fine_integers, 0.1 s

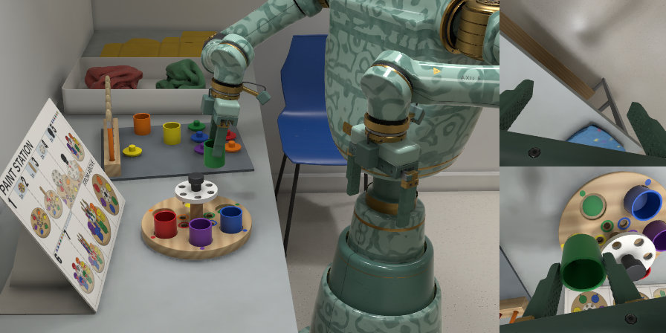R 420 -140 171, 18 -6 -98, 32 95 0, 47. L 410 370 272, 1 0 -100, 0 100 0, 110. Base. Camera 1136 1109 843, -49 -75 -45, -84 54 1
41980,-13970,17144,4834,29167,-470,4669,40952,37002,27190,3,31326,-33,11000,0,0,0

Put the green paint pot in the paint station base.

41242,-10845,14304,4791,29198,-356,4126,40963,36980,27191,4,31327,-43,11000,10,-5,1
